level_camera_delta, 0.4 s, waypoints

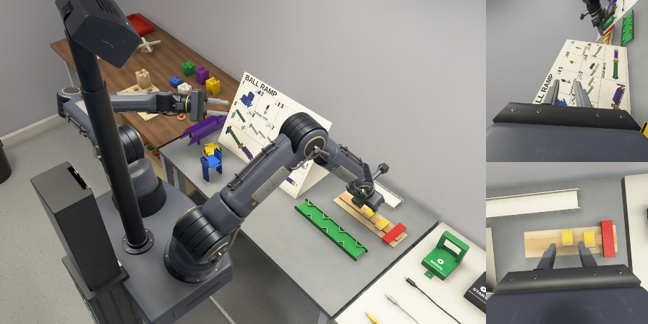R 402 1134 947, 35 89 29, 65 0 -76, 44. L -73 990 1275, 99 2 -16, -9 89 -44, 30. Base. Camera 2015, -1 70 71, 100 1 0

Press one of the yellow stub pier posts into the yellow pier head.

R504518502501500499499 L499500500500500500500 B500500500
